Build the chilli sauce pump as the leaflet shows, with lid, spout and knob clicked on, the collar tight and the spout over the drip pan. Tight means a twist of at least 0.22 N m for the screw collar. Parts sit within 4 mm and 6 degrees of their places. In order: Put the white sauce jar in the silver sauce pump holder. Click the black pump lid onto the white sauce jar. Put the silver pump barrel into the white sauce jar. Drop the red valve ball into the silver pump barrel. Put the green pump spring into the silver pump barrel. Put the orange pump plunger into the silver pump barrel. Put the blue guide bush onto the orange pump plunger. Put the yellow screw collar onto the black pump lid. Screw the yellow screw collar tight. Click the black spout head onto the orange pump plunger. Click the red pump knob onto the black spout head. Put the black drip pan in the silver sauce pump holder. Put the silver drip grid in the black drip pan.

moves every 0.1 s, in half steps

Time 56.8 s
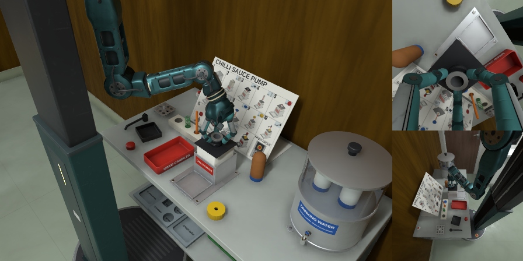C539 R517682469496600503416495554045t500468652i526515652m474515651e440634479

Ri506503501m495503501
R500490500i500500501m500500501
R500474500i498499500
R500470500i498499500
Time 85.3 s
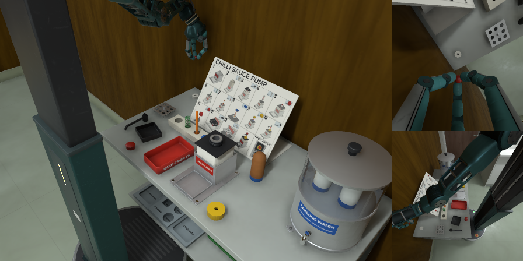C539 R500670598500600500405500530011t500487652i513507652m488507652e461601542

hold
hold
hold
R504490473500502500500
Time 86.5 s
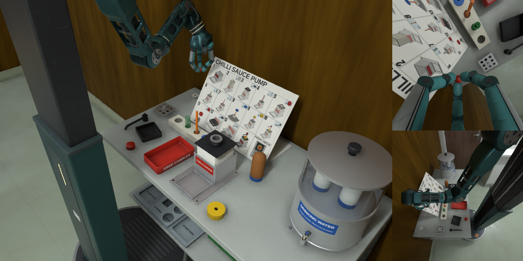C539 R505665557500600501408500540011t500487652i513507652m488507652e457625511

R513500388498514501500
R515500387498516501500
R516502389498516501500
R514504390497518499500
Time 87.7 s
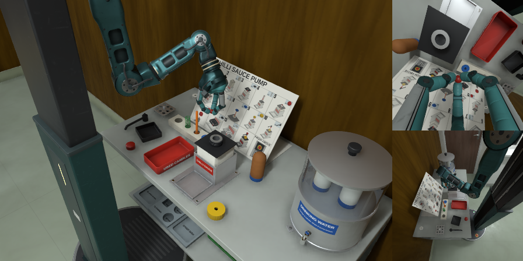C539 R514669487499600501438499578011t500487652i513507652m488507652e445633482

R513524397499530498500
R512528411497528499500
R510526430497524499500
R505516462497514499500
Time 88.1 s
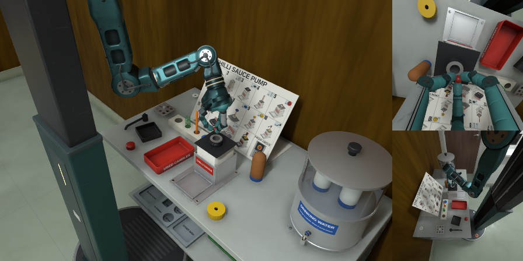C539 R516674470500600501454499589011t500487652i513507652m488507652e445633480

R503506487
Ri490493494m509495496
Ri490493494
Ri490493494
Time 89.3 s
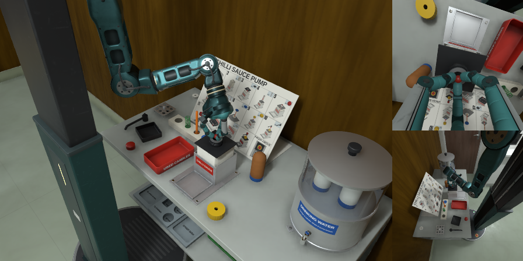C539 R517681469500600500454500589011t500487652i513507652m488507652e444633480

R500504500i490493494
Ri490493494
Ri490493494
Ri490493494
Rt500504498i495496497m505497498
R500498500t500501500i499500500m501500500
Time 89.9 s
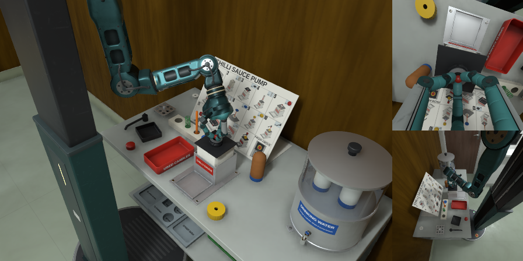C539 R517681469500600500454500589011t500487652i513507652m488507652e444633480

Rt500499500i501500500m499500500
R500496500t500498500i501501500m499501500
R500490500t500498499i502501499m498501499
R500480500t500497500i502501500m498501500
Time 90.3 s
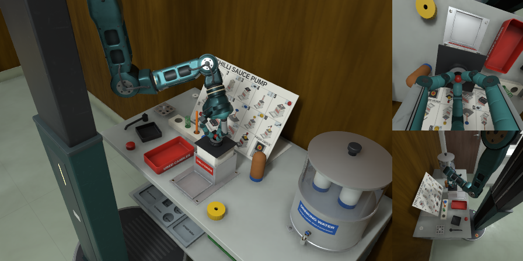C539 R517680469500600500454500589015t500485652i514508652m487508652e444633480

R494474514501494497500t500491500i507504500m493504500
R484470535502484490500t500490500i507504500m492505500
R471474562502470486500i506503500m493504500
R462480584504458485500
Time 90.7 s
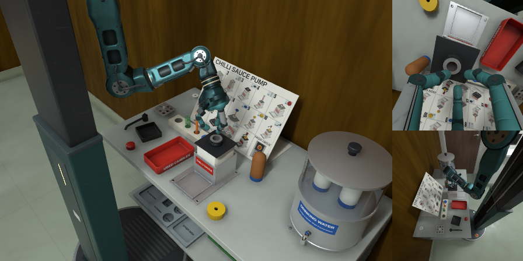C539 R514674476506600501444503583032t500475652i521512652m480512652e438633479

R455490598503450487500
R454498604503446492500
R456508605502444495500
R458518604503444496500
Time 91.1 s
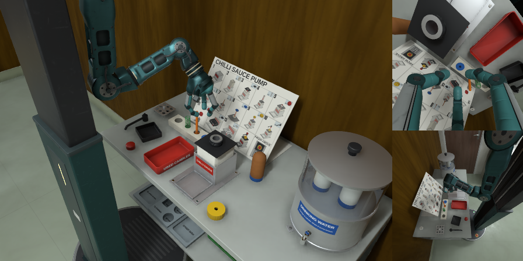C539 R505673497512599505418507557035t500474652i522513652m478513652e428632474

R458528604502446499500
R456536600499448503500
R460548594496452506500
R465562587494458510500
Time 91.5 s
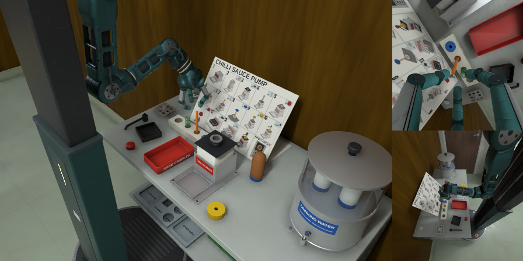C539 R496680517509599507403507523035t500474652i522513652m478513652e429632470

R473568572492466511500
R482566554490476512500
R489550532491486509500
R494524514
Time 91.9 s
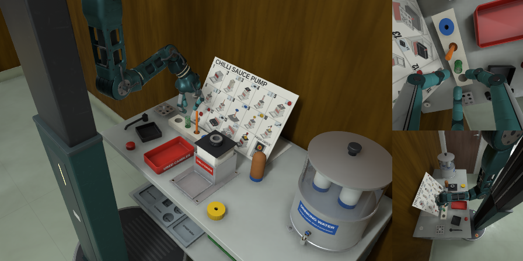C539 R492693529500600501400500505035t500474652i522513652m478513652e436633476

hold
hold
hold
hold
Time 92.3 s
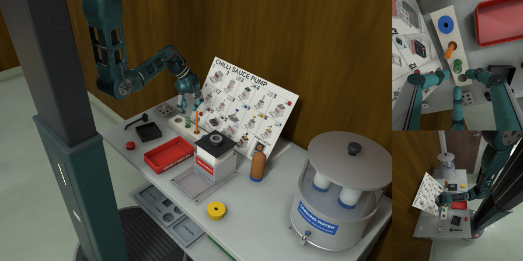C539 R492694529500600501400500504035t500474652i522513652m478513652e436633476

R502518499498500501500
R502538499
R502548499
R501548502
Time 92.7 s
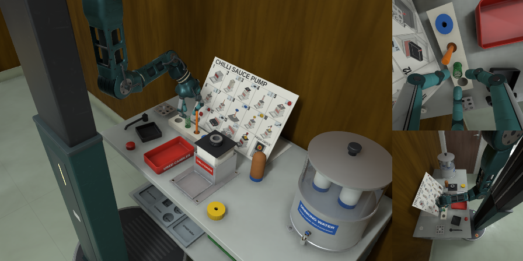C539 R492700529499600500400499504035t500474652i522513652m478513652e437633477

R500540500
R500530500
R500516500
hold
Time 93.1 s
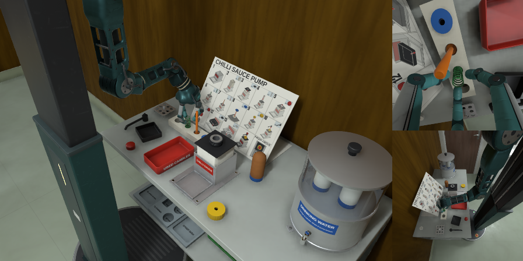C539 R492707529500600500400500504035t500474652i522513652m478513652e437633478

hold
hold
Rt500505500i496498500m504498500
Rt500510500i492495500
Rt500507500m504498500
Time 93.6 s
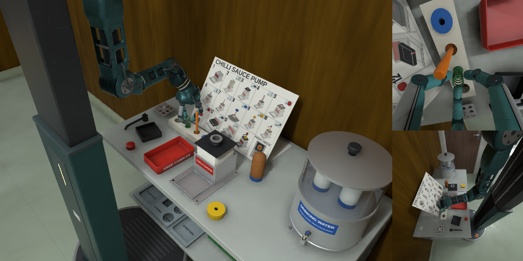C539 R492707529500600500400500504025t500481652i518510652m481511652e437633478

Rt500504500i496498500m504498500
Rt500502500i497499500m504498500
Ri500500501m504497500
Rt500503499i495497498m505497498
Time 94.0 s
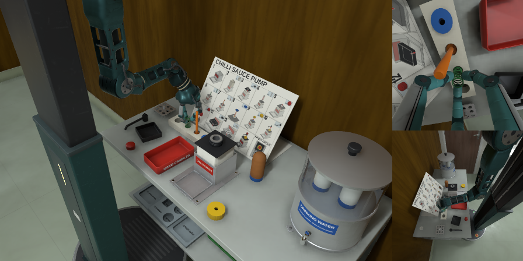C539 R492707529500600500400500504020t500483653i516509653m483510653e437633478

Rt500507496i490494494m509495494
Rt500510494i485492491m513493492
Rt500510495i487492492
R500494500t500508497i490494495m510494495
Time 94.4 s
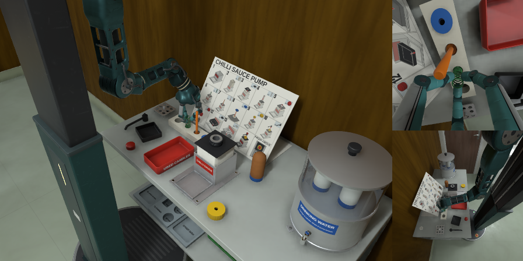C539 R492707529500600500400500504017t500484651i514508651m484509652e437633478

R500482500t500506498i492495496m508496496
R500466500
R500446500
R496434493500502500500
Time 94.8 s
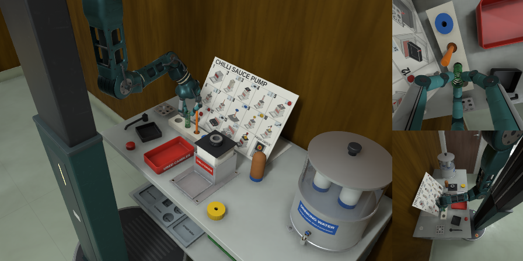C539 R492698529500600500400500504018t500483652i514508652m484509652e437633477

R492432479500506500500
R487428464500512500500t500507497i490494495m509495496
R484414450498518501500t500508496i489493494m510494495
R484406437498524501500t500510495i488492493m512493494
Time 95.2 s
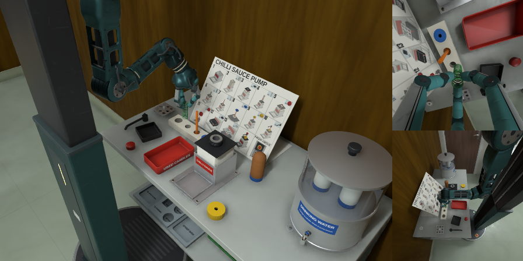C539 R489682521500600500401500514018t500484652i514508652m484509652e433633472

R487408428500528500500
R494418420500536500500t500509496
R503428411498546501500
R517442404498554501500
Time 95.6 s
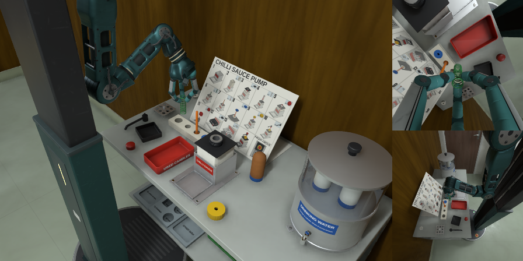C539 R488665503500600501409500541017t500484652i514508652m484509652e428632468

R532458399498562501500
R550478399498562501500
R565494402496560502500
R578504410496554500500
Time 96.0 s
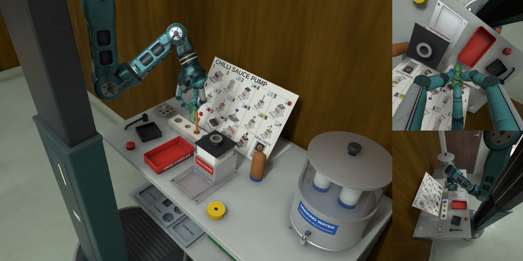C539 R498661484499600501434499575017t500484652i514508652m484509652e430633476

R589508419497546499500
R590510430497534499500
R580508446497524499500
R558504464497514499500
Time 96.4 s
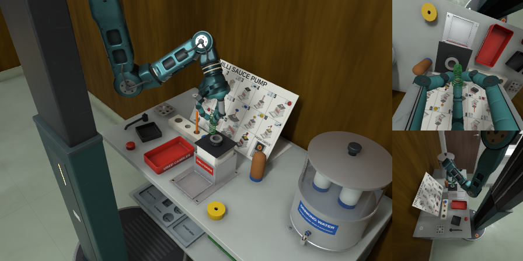C539 R515663471499600500453499588017t500484652i514508652m484509652e446633480

R528502484
R507500496t500507497i490493495m509495496
Rt500506498i492494496m507496497
Ri492494496
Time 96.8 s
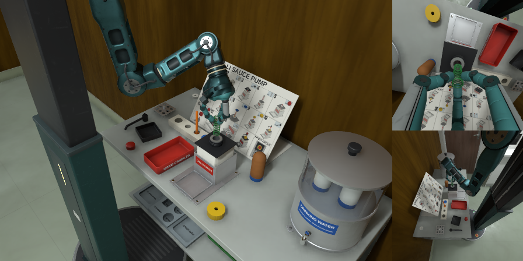C539 R517663470500600500454500589018t500484652i514508652m484509652e449633480

R500506500t500506497i492494495
R501514497499500498500i492494496
R498520496
R498522496
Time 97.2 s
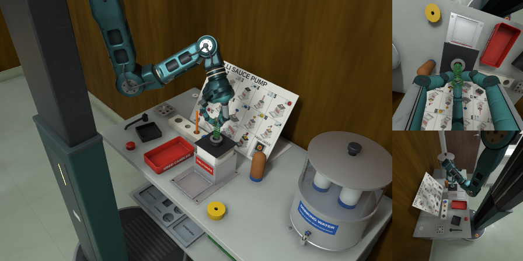C539 R517666469500600499454501589018t500484652i514508652m484509652e448633480

R497520499
R500518500
R500512500
hold
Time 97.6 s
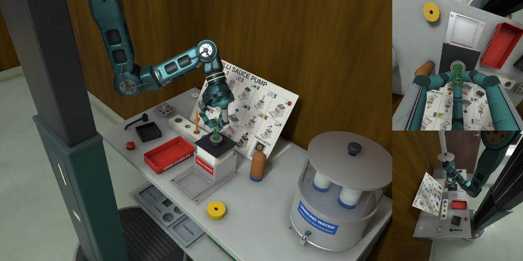C539 R517669469500600499454501589018t500484652i514508652m484509652e446633480

R500500500
Ri492494495
hold
R500510500
R500528500
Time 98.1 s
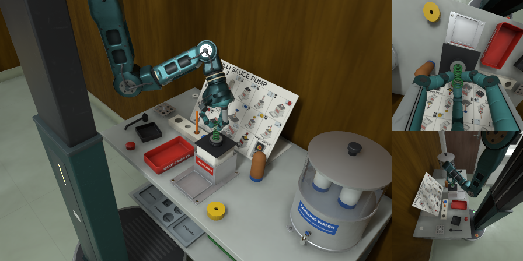C539 R517670469501600499454501589018t500484652i514508652m484509652e446633480

R500544500
R500552500
R500546500
R500534500
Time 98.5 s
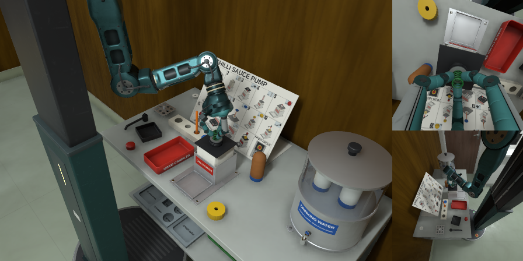C539 R517679469500600499454501589018t500484652i514508651m484509652e444633480

R500518500
R500508500i492494496
Rt500507497i491493495
Rt500508497i490493495m509494496
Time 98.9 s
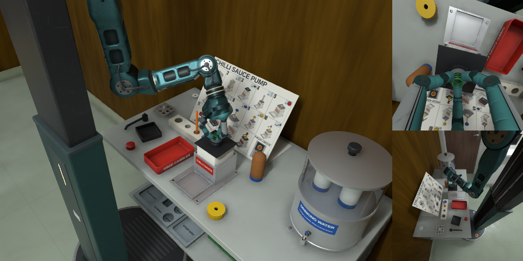C539 R517681469501600499454501589018t500484652i514508651m484509652e444633480

Rt500509496i489492494m510494495
Rt500505498i494496497m505497498
Rt500499500i500500501m500500501
Ri501501500m499501500
Rt500498500i502501500m498501500
Rt500498500i502501500m498501500
Rt500497500i503502500m497502500
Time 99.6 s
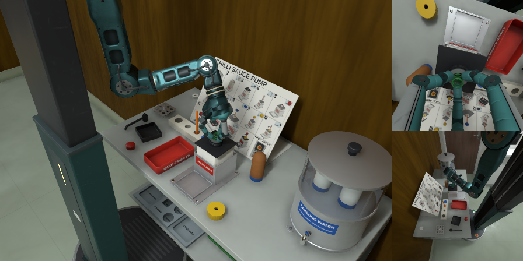C539 R517681469501600499454501589021t500481652i515509651m483510651e444633480

Rt500496500i504502500m496502500
Ri505503501m495503501
Rt500499500m495503501
Ri505503502m495503502
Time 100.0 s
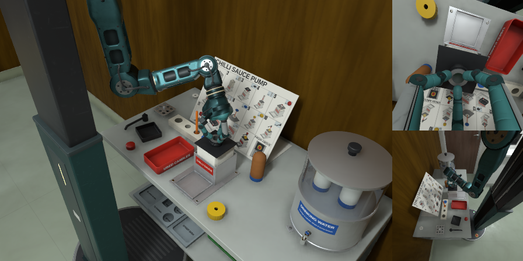C539 R517681469501600499454501589027t500478652i517510651m480511651e444633480

R498494501
R498480501
R495476516500494500500t500499500m499501501
R487482545500484500500t500498500i499500500m502499500
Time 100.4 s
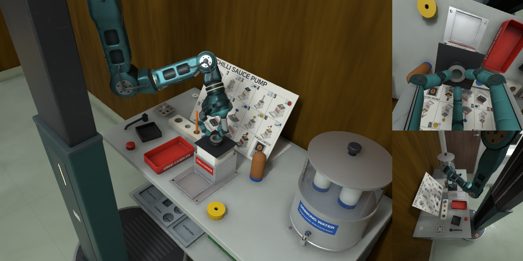C539 R517678470501600499453501588032t500478652i521512652m477513652e443633480

R476490577500472500500t500498501
R470492600500462500500
R464492612500456500500i500500501
R463492615501454502500i501500500
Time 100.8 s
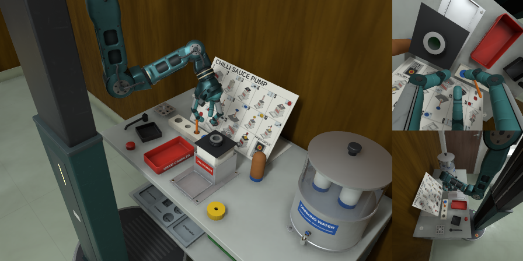C539 R510676492501600498429502571032t500476653i521512653m479512652e438633479

R463500615503452501500
R465510614503452501500
R468520606501456502500
R474526587501466502500
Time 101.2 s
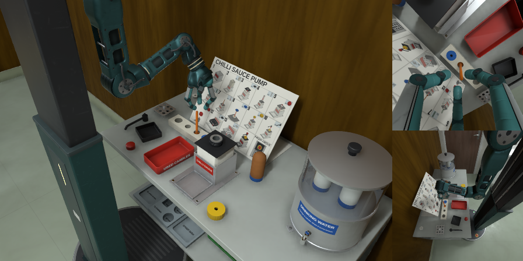C539 R503679514501600498411502545032t500476653i521512652m479512652e438633479

R483524560503476501500
R492512529
hold
hold
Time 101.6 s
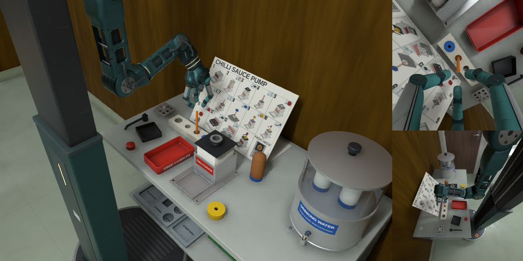C539 R501681519501600500408501538032t500476653i521512652m479512652e439633480

hold
hold
R500518500t500503500i498499500m502499500
R500536500t500502499
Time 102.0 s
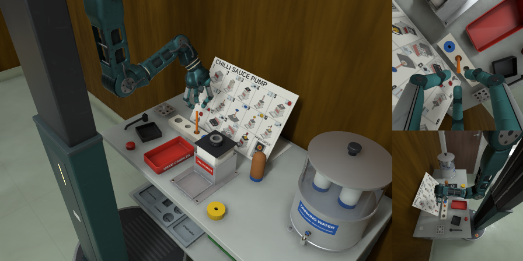C539 R501683519501600500408501538030t500478653i520512652m480512652e439633480

R497548499501500502500t500506498i494496498m506496498
R499546498t500502500i498499500m502499500
R499540498t500503499i497498498m504498498
R500530500t500499501i501500501m499500501
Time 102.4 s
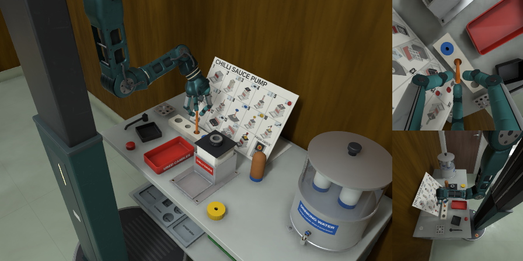C539 R501692519500600500408500538021t500481652i517510651m484509651e438633479

Rt500502499i497498499m503498499
Rt500506498i493496497m507496497
R500500500t500499501i501500501m499501501
hold
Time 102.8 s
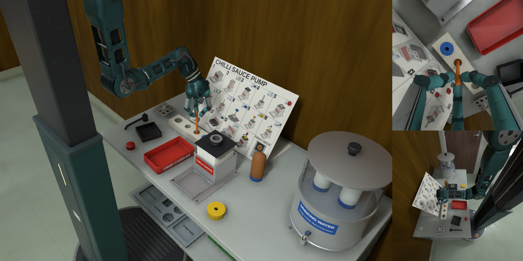C539 R501693519500600500408500538014t500484651i513507650m487507650e438633479

Rt500499502i503502503m498501503
Rt500504500i498499501m503499501
Rt500505500i496498500
Rt500505500i495497500m505497500
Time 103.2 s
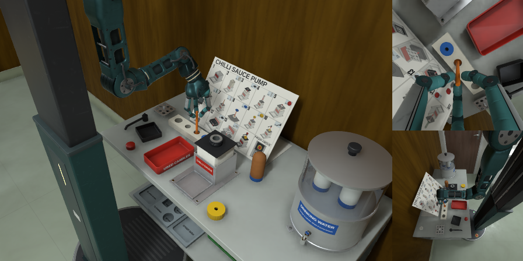C539 R501693519500600500408500538016t500485652i515508652m486508653e438633479

Rt500505500i496497500m505497500
Rt500505500i496498500m505497500
Rt500505500i495497500m505497500
Rt500503499i496498498m504497498
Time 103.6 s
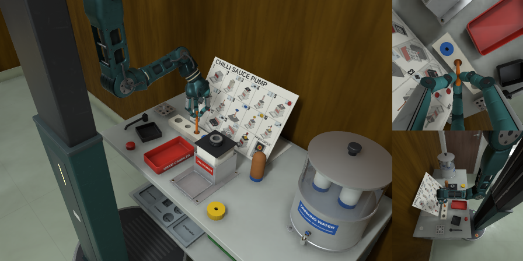C539 R501693519500600500408500538007t500489653i511506654m490506654e438633479

Rt500508495i489493493m512493492
Rt500514491i482490487m519489486
R500498500t500516490i480488486m521488485
R500488500m520489486
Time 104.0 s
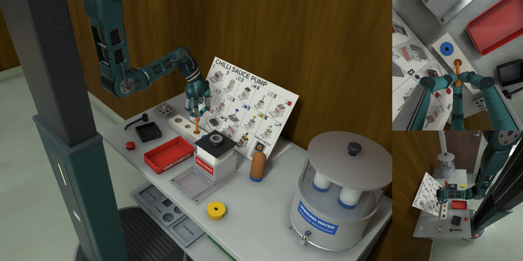C539 R501693519500600500408500538004t500490652i510506652m491505652e438633479

R500474500i481489487
R500456500
R502442499
R507442483500504500500
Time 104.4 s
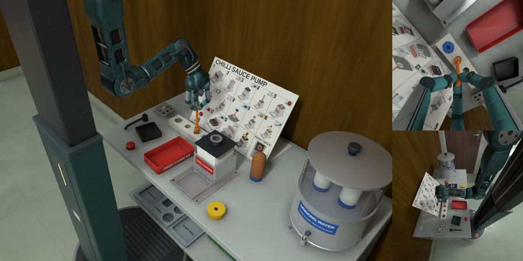C539 R501683519500600500408500538004t500490652i510506652m491505652e438633479

R512450462500508500500
R517448445498512501500
R521438436498512501500
R522430433500512500500
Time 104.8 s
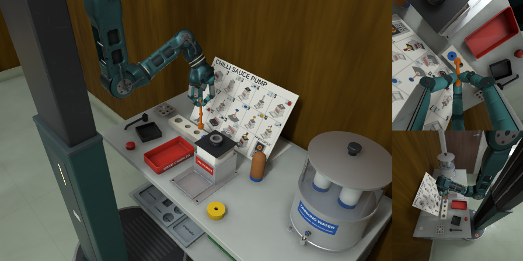C539 R505672507500600500411500546004t500490652i510506652m491505652e438633479

R521428431500512500500
R523426430498512501500
R525428429498512501500
R524434428497514499500
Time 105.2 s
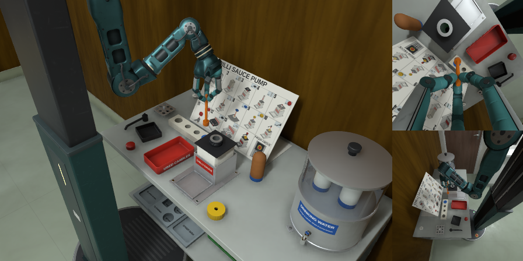C539 R510657493500600501415499553004t500490652i510506652m491505652e442633481

R526440422497514499500
R528456417498516501500
R528474417500518500500
R523492426500518500500
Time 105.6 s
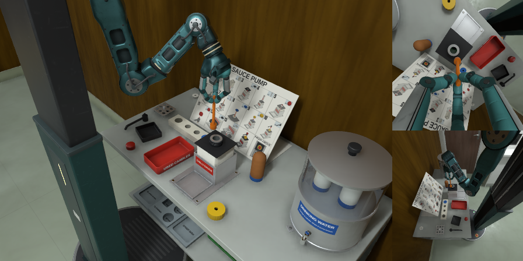C539 R515649476500600501423499563004t500490652i510506652m491505652e450632481

R518504442498516501500
R510508466
R504504489
R500500500499500498500
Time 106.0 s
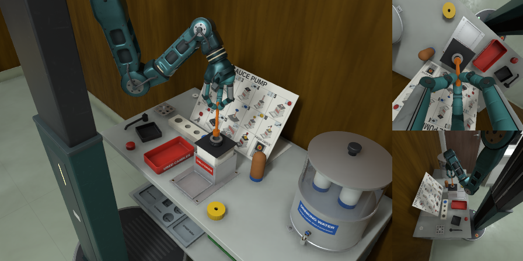C539 R517650469499600500426499567004t500490652i510506652m491505652e452632480

hold
R500502500
R500508500
R502514499501500502500
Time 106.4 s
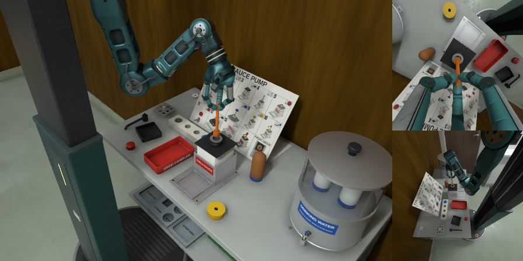C539 R517651469500600500426500567004t500490652i510506652m491505652e452632480

R502518499503500501500
R502520499
R500518500
R500514500
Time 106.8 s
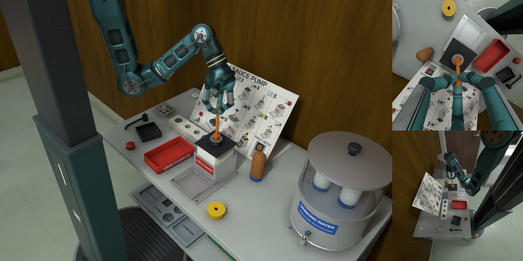C539 R517654469499600501426499567004t500490652i510506652m491505652e450633480

R500508500
hold
hold
hold
R500522500
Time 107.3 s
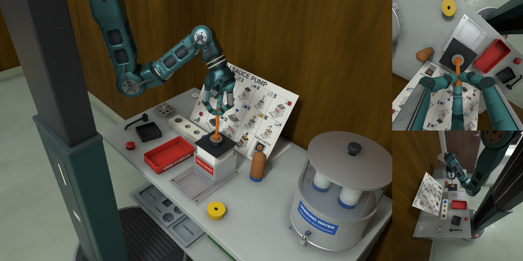C539 R517655469500600501426499567004t500490652i510506652m491505652e449633480

R500546500
R500562500
R500562500
R500550500500500500500
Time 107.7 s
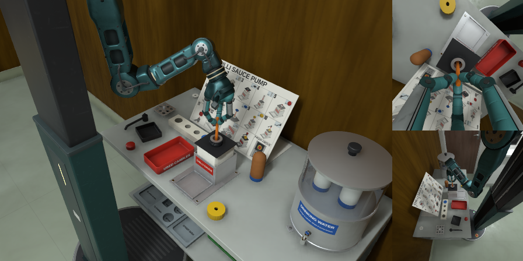C539 R517665469499600501426499567004t500490652i510506652m491505652e444633479

R500532500
R500516500
hold
hold
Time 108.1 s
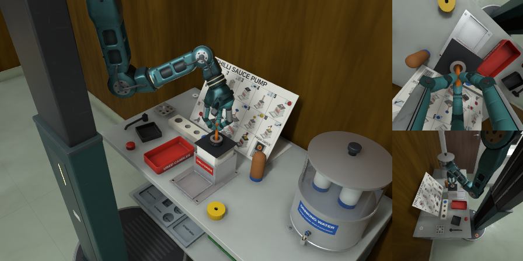C539 R517671469499600501426499567004t500490652i510506652m491505652e442633479

hold
Rt500510495i484490490m516491490
Rt500491503i503501501m497502501
Rt500466508i530517507m472516507
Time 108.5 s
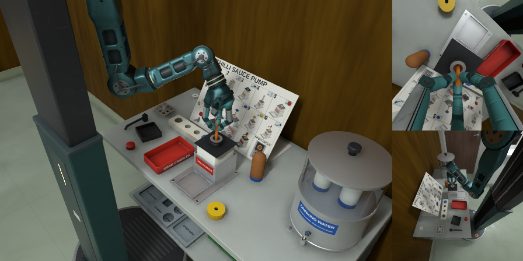C539 R517671469499600501426499567006t500489652i510506652m491505653e442633479

Rt500439504i549528505m449529504
Rt500439498i555532499m448530501
Ri538522494m464521496
Rt500484495i521512493m477513493
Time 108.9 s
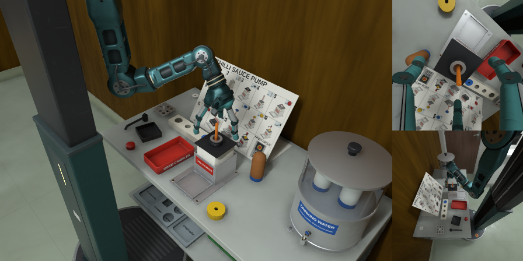C539 R517671469499600501426499567137t500421655i567539655m436537656e442633479

Rt500493497i509505496m488507495
hold
Ri502501500
Rt500498500
